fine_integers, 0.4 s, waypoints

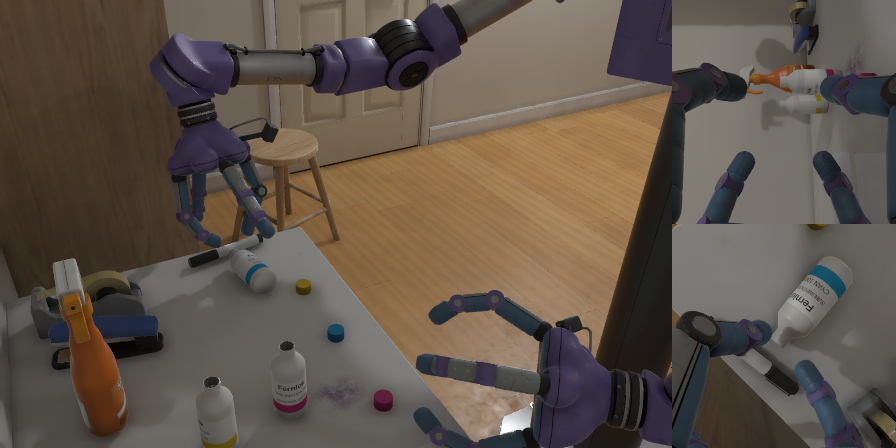R 658 -566 62, 11 36 -93, 95 -30 0, 37, tips 0 -28 179, 144 0 159, 0 28 179, -144 0 159. L 767 -124 104, 34 -94 -3, -67 -22 -71, 92, tips 0 55 179, 56 0 179, 0 -56 179, -56 0 179. Camera 1252 100 623, -68 -51 -53, -60 80 -1
65779,-56573,6236,-23242,-17021,-4484,3727,0,-2848,17933,14413,-1,15933,-15,2840,17884,-14409,-1,15936,76705,-12407,10417,11127,-17368,19513,9165,0,5533,17872,5595,0,17861,0,-5592,17862,-5579,0,17920

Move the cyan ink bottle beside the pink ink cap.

66213,-56066,2418,-23384,-16973,-4504,3730,0,-2853,17932,14649,0,15766,-15,2851,17881,-14657,-1,15694,76720,-12398,10411,11128,-17376,19510,9119,0,5485,17866,5567,0,17891,0,-5614,17891,-5618,0,17927
